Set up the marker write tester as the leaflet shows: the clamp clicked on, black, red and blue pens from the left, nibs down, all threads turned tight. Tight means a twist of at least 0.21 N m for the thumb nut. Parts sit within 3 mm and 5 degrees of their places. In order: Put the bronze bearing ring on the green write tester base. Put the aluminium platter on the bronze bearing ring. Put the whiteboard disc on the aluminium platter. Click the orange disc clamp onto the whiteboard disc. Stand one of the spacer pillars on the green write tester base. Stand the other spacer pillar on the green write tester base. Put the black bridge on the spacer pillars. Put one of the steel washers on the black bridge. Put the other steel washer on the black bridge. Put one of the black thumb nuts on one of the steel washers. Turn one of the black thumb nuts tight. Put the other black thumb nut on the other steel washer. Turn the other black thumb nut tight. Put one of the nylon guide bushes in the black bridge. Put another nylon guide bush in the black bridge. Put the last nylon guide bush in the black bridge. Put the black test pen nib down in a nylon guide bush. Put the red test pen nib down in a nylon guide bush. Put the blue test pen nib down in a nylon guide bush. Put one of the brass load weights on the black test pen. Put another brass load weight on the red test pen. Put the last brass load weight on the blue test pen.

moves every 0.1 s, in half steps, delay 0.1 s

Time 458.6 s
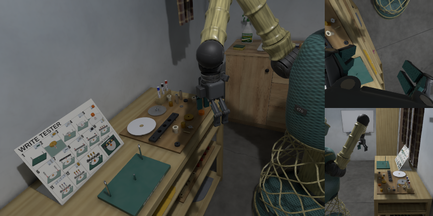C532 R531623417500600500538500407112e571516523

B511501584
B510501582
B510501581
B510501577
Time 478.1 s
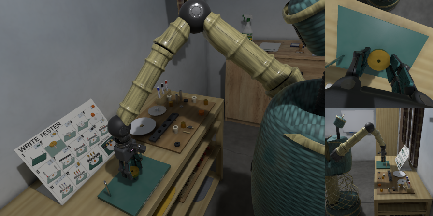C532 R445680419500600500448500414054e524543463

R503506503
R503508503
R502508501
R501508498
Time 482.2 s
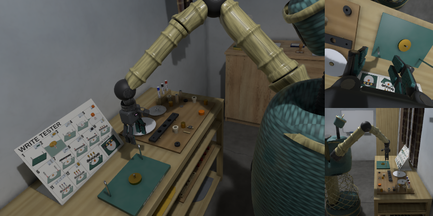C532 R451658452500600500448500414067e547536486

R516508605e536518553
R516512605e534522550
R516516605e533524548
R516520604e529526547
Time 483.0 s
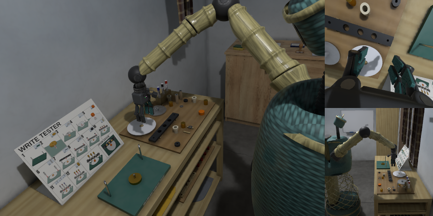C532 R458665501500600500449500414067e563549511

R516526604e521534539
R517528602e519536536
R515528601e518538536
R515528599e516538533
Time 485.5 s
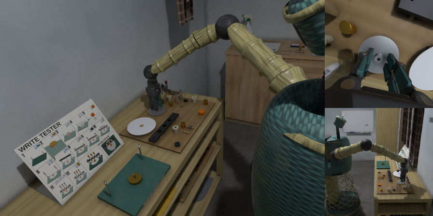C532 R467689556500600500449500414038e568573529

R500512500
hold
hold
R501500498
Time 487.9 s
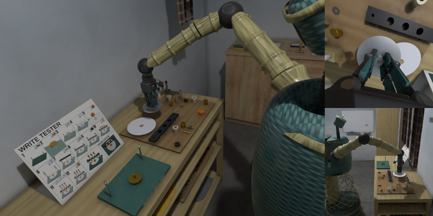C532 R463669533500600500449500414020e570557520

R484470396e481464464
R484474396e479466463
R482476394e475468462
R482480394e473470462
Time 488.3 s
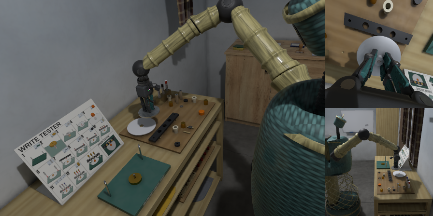C532 R459662508500600500448500414020e565547510

R484482395e471472459
R484484395e470474457
R484486395e469476455
R483488392e465478454
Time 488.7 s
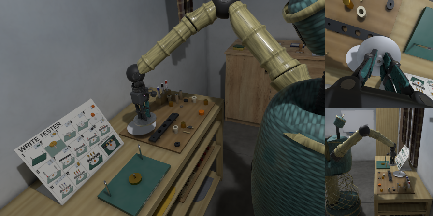C532 R456659488500600500448500414020e560542503

R482492394e463480451
R484494395e463484451
R484498395e462486449
R484500395e458488446
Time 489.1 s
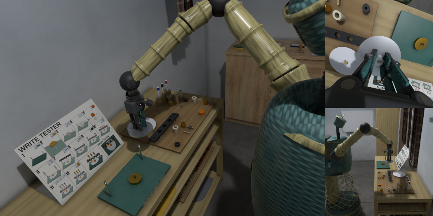C532 R453658462500600500448500414020e550537489

R484506395e456490445
R484510395e455494443
R485518399e453500442
R486528403e453506444
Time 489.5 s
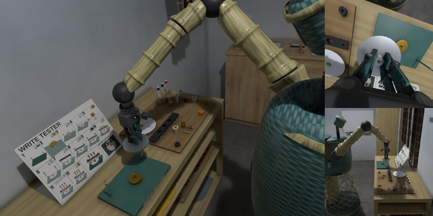C532 R449660440500600500448500414020e540535476

R487534416e453510450
R491540433
R492542450
R496542468
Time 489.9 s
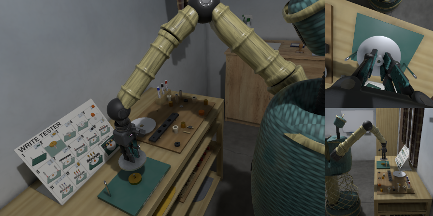C532 R447667424500600501448501414020e532537468

R497536481
R499526489
R499518496
R500512500
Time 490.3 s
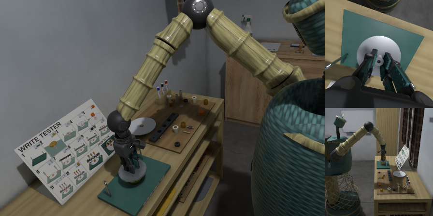C532 R446676419500600500448500414020e526541463

R502506501
R501500502
hold
R500498500
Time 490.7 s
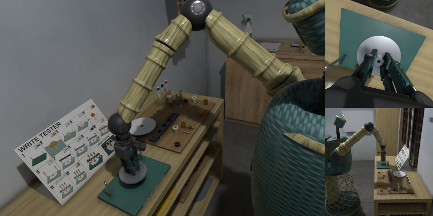C532 R446677419500600500448500414020e526541463

hold
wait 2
R500502500e498506506
R500506500
R500510500
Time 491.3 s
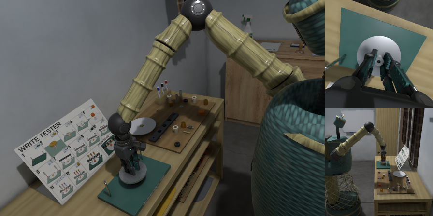C532 R446678419500600500448500414020e525542463

R502510501
R502510501
R500510500
R501510498
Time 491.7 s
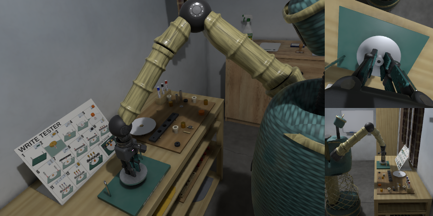C532 R446680419500600500448500414020e524543463

R501508498
R501508498
R500510500
R500510500
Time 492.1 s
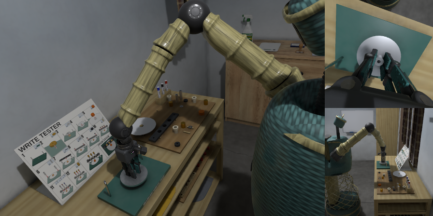C532 R446683419500600500448500414020e523544463

R500508500
R500508500
R500508500
R500506500
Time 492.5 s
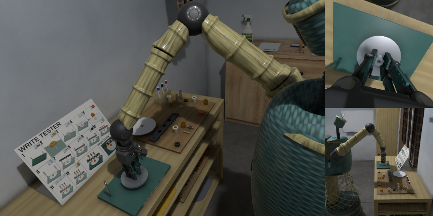C532 R446685419500600500448500414020e522545462

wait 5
R502500501
hold
hold
R500500500
R500502500500500500513
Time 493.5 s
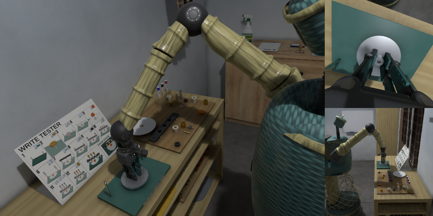C532 R446686419500600500448500414020e522545462

hold
hold
hold
R500498500
R500492500
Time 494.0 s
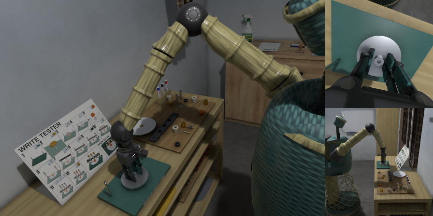C532 R446686419500600500448500414033e521545462

R500482500
R500466500e517488513
R501452504498500501500
R503438519495500505500
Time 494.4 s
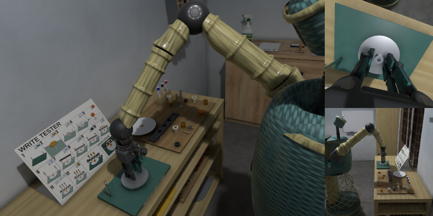C532 R446681420500600500448500414033e525543465

R505428536490502506500
R509432560485502509500e570486587
R511446584483502510500e579502610
R511466598482502512500e579516616
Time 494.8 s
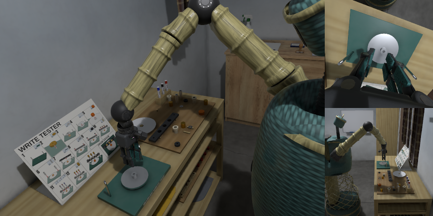C532 R447668427495600493448492415033e535539475

R512480603482502514500e579530616
R514492603480502513500
R516502605480504513500
R515508607480504513500
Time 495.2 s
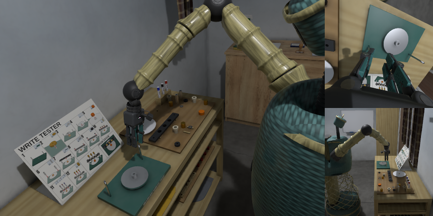C532 R450663448485597479448475418033e553545500

R516512604478504515500e584580607
R514514603478504515500e587592603
R514518605479502515500e584594590
R512520603479502515500e581596579
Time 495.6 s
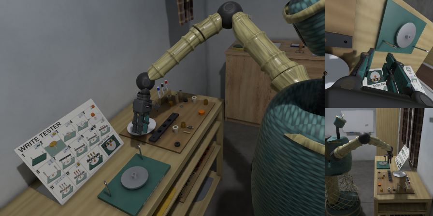C532 R453666474473589463450454426033e575566528

R513522601479504515500e577598570
R515524601479504515500
R515526601478504515500
R515526601480504513500
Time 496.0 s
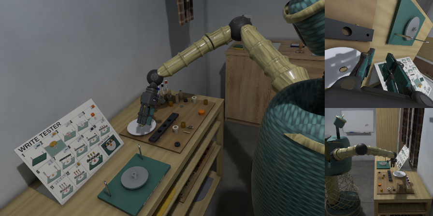C532 R456671496463578450455438436033e591587541

R513526599482502514500
R512526594482502514500e541586525
R513526592482502512500
R512524582485502510500
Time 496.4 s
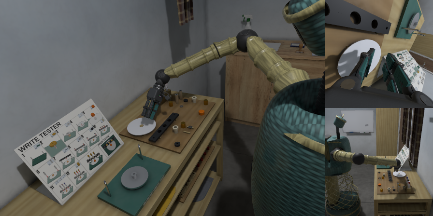C532 R459675515455568442460427445033e599600545

R509520567489502510500
R507518553492502506500
R507518545495502505500
R504516532
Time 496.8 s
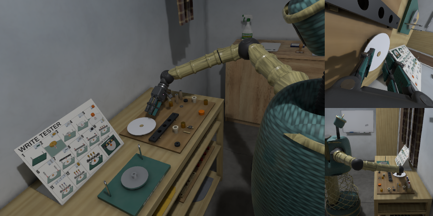C532 R461680531451559436464419453033e602610547

R503512521498502501500
R498508508
R499506502500500500500
hold
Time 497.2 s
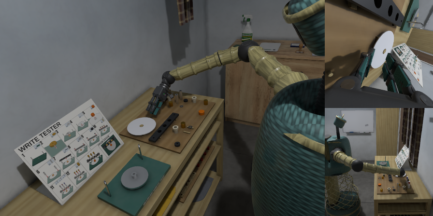C532 R461683536449557435465418455033e602613548

hold
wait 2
R499500498
R499504498
R499508498
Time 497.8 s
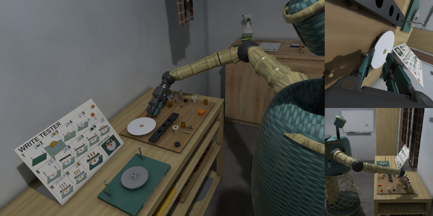C532 R461684536449557435465418455033e602613548

R499508498
R499508496
R499510496
R497510495
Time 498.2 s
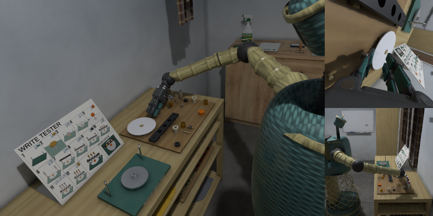C532 R461686536449557435465418455033e601614548

R497508495
R497508495
R497508495
R497508495
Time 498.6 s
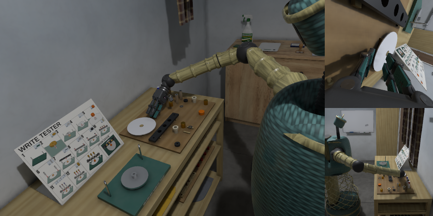C532 R460688535449557435465418455033e600615548

R497508495
R496508493e496512501
R494504492
R494502490
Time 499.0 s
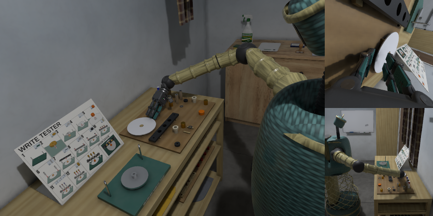C532 R460690534449557435465418455033e599616548

R492498490
R492498490
R492498490
R492498490
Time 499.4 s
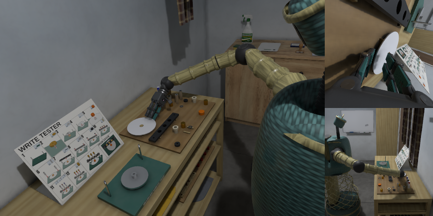C532 R458690532449557435465418455033e598616547

R492498490
R492498490
R494498492
R496498493
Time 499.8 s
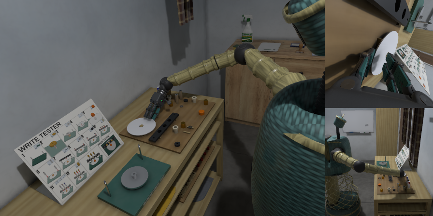C532 R457690530449557435465418455033e597616547

R502500501
hold
hold
hold
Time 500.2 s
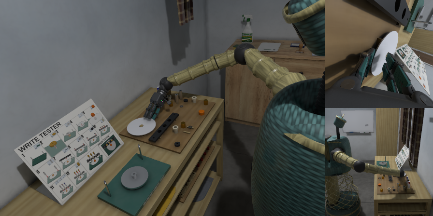C532 R457690530449557435465418455033e597616547

hold
hold
R499498498e492484498
Re483466495
Re477452492
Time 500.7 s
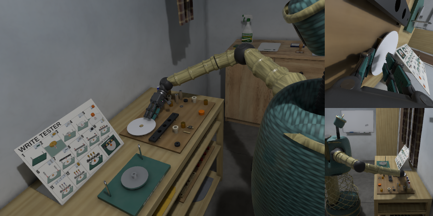C532 R457690530449557435465418455033e597615547

Re476448490
R499498498e472450489
Re471448486
R499498498e467446483
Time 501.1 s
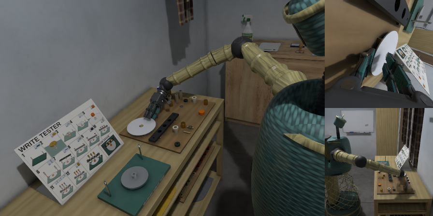C532 R457690530449557435465418455033e590602544

Re466446481
Re462448480
R499498498e460450477
Re459452475
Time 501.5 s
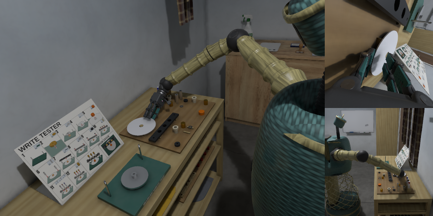C532 R457690530449557435465418455033e585593541

Re458452472
R499498498e454452469
Re450456468
Re449460466
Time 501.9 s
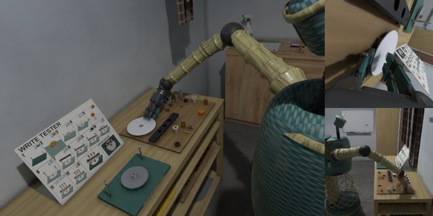C532 R457690530449557436464418455033e573581534

Re446462463
R499500496e444466461
R497498495502498501500e443468458
Re437470455
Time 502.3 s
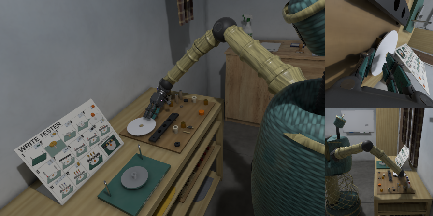C532 R457690530449557436464418455033e564575528

Re436474452
Re440480453
hold
Re486498490
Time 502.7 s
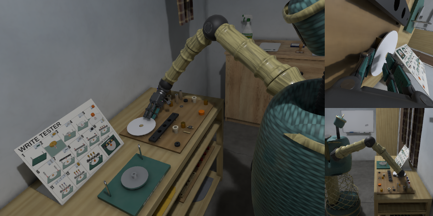C532 R457690530450558436465418454033e550569517

hold
hold
hold
R501496498498500501467
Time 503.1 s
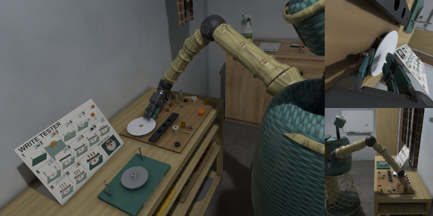C532 R457690530450558436465418455033e550569516

R501492498495500503500
R499488498492500506500
R500486500487500511500
R502484501482500514500
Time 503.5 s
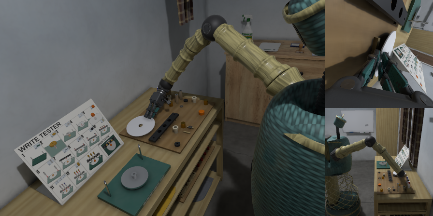C532 R457688530448554434467416457009e552570518

R503482503477500517500
R501476502476500519500
R502470501476500519500
R503458495477502517500e529516522
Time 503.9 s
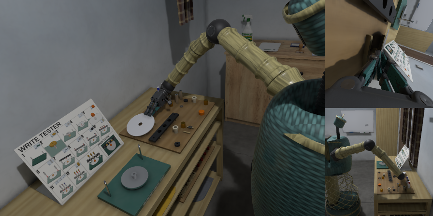C532 R457684530443536426479407471003e558577525

R502446484479502515500
R503440451487504511500
R505446419495506505500
R507454401497506503500e535442486
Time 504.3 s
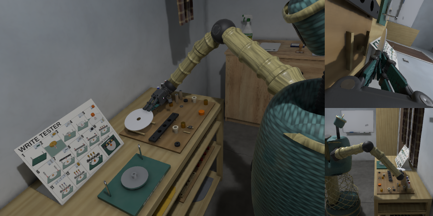C532 R457674526438519424488402485003e565576529

R507462396497506503500e528450487
R505472394497508503500e527460491
R507474394497508503500e529468493
R509478393497508503500e526476496
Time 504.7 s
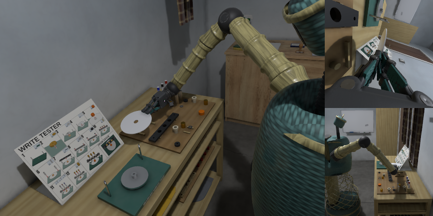C532 R458665504433516427490401488003e573565526

R508482392497508503500e523484500
R506486392495510503500e518494503
R508490392495510503500
R508494390497510503500
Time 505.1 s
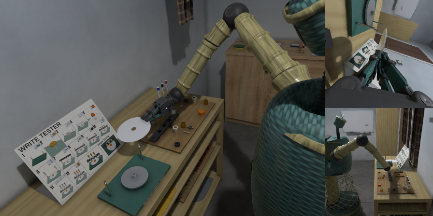C532 R460661477427512433491401491003e578561526

R508498390497508503500e496520509
R506506390497508503500e478524507
R506514392497510503500e462528502
R506528398497510503500e445536498
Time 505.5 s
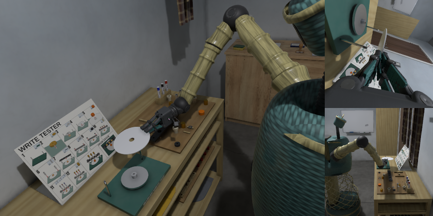C532 R462661457423510437493400493003e577564528

R506538406497508503500
R504548422497506503500
R503552443498504501500
R503552464498504501500
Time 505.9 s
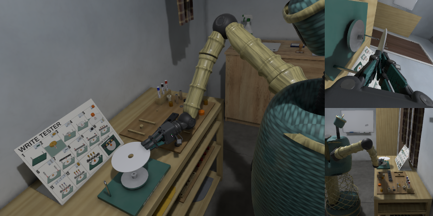C532 R463668437419507442494400496003e563573526

R502546478
R501536490
R501526496
R501516498
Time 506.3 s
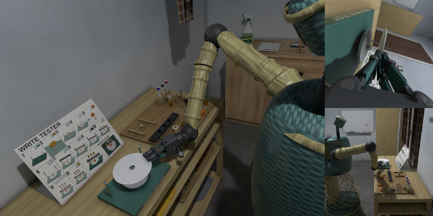C532 R463679431418506444495400497003e554582525

R501510498
R501506498
hold
R500498500499502502500
